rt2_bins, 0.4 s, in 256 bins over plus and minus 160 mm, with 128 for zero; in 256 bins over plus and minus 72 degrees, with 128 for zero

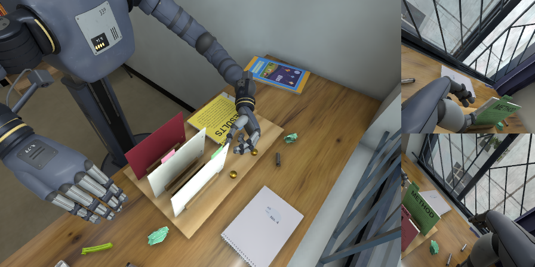R 460 -371 264, 18 1 -98, 98 8 18, 96, tips 15 -12 123, 21 106 124, 4 106 125, -13 107 122, -28 104 102. L 601 -56 110, -24 -95 -20, -97 23 9, 16, tips 15 -31 124, 24 -62 125, 6 -62 125, -10 -40 66, -21 -39 60. Camera 714 -415 630, -33 53 -78, 87 50 -3

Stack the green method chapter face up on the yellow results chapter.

0 128 128 128 128 128 128 0 128 128 128 128 128 128 128 128 128 128 128 128 128 128 128 127 124 127 128 128 128 212 128 128 128 128 128 128 128 128 128 128 128 128 128 128 128
